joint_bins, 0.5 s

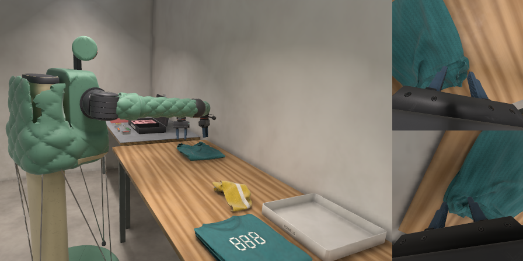R joints 87 11 -97 53 85 -90 -72, 1007 -47 99, -3 -18 -98, -91 -40 10, 47. L joints 70 27 -73 90 81 -91 87, 819 17 98, -9 -17 -98, -46 88 -11, 49. Torso joints 652. Base. Camera -593 -1510 644, 70 68 -23, 71 -71 5

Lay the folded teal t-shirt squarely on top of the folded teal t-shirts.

127 125 127 124 133 135 62 118 130 130 123 127 124 129 62 121 127 128 128 128
